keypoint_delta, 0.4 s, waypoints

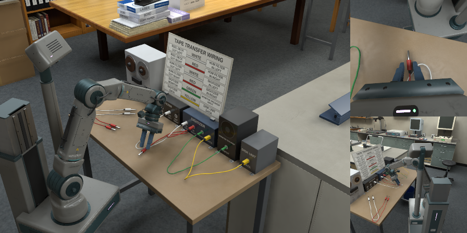R -146 1056 1457, -25 87 -42, -86 0 51, 23. Base. Camera 1086, 0 53 85, 100 1 0

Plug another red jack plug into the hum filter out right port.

R499517497500500501501500501 B500500500
